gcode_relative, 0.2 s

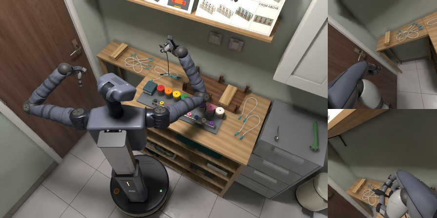R 562 -231 1279, 30 77 -57, 93 -36 0, 1, tips 18 35 106, 18 57 108, 7 45 63, -10 43 56, -22 42 50. L 420 307 1149, 0 0 -100, -100 0 0, 96, tips 15 12 123, 21 -106 124, 4 -106 125, -13 -107 122, -28 -104 102. Base. Camera -589 -272 2204, 58 2 -81, 0 -100 -3

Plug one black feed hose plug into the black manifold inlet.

T1 G91 G1 X0.0 Y-0.4 Z38.3 A0.0 B0.0 C0.5 S0.0
